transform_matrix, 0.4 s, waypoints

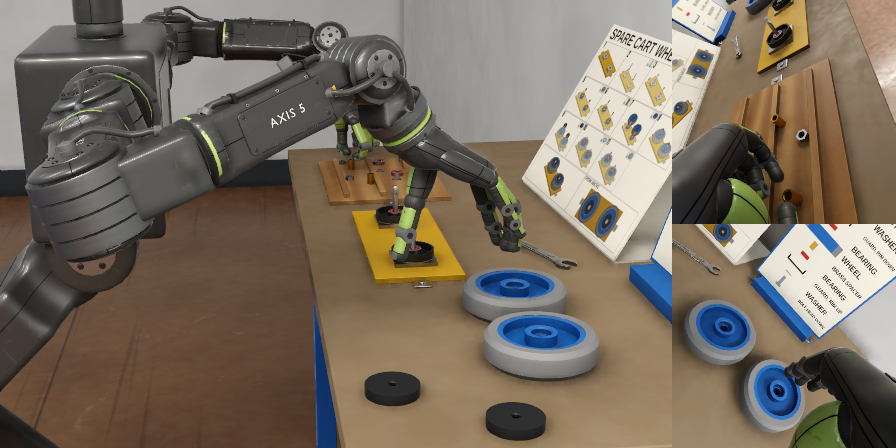R 417 -375 129, 0 -1 -100, 97 25 0, 96, tips 15 -12 123, 21 106 124, 4 106 125, -13 107 122, -28 104 102. L 394 418 16, 0 -2 -100, -38 92 -2, 10, tips 17 -29 106, 18 -65 107, 6 -43 74, -10 -40 66, -21 -39 59. Base. Camera 200 -1458 508, 8 95 -31, 100 -9 -2
right matrix: -0.255 0.967 -0.001 0.417 0.967 0.255 -0.010 -0.375 -0.009 -0.004 -1.000 0.129; gripper: 0.096; thumb: 0.015 -0.012 0.123; index: 0.021 0.106 0.124; middle: 0.004 0.106 0.125; ring: -0.013 0.107 0.122; little: -0.028 0.104 0.102
left matrix: -0.924 -0.382 0.005 0.394 -0.382 0.924 -0.015 0.418 0.001 -0.016 -1.000 0.016; gripper: 0.010; thumb: 0.017 -0.029 0.106; index: 0.018 -0.065 0.107; middle: 0.006 -0.043 0.074; ring: -0.010 -0.040 0.066; little: -0.021 -0.039 0.059
base: 0.000 0.000 0.000

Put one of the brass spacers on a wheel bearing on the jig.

right matrix: -0.254 0.967 -0.003 0.417 0.967 0.254 -0.008 -0.375 -0.007 -0.005 -1.000 0.129
left matrix: -0.924 -0.382 0.006 0.395 -0.382 0.924 -0.016 0.419 0.000 -0.017 -1.000 0.000; gripper: 0.009; thumb: 0.018 -0.029 0.107; index: 0.017 -0.065 0.108; middle: 0.006 -0.044 0.074
